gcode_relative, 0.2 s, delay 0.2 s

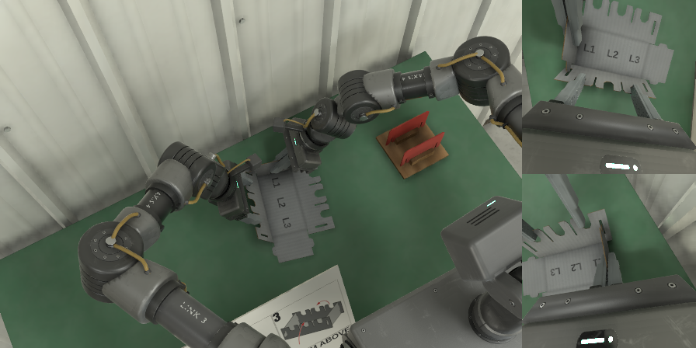R 575 64 32, 14 59 -79, 96 -26 -2, 1. L 520 154 55, -10 -40 -91, -97 26 0, 81. Camera 14 324 1423, 37 -15 -92, -46 -88 -5

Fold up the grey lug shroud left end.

T1 G91 G1 X0.0 Y-0.4 Z0.1 A0.0 B0.0 C0.0 S0.1
T2 G91 G1 X0.0 Y0.0 Z0.0 A0.0 B0.0 C0.0 S70.7
